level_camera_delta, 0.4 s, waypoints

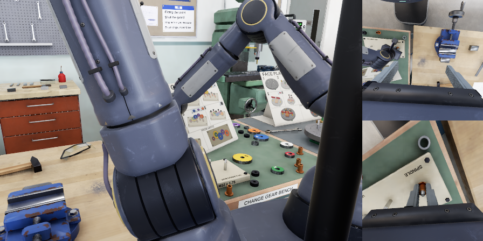R -21 408 758, 0 100 1, -100 0 -4, 15. L -161 32 623, 0 100 0, -90 0 -45, 110. Base. Camera 449, 0 29 96, 100 -1 0

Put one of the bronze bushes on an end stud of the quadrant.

R500498500500500500510 L500500500500500500500 B500500500
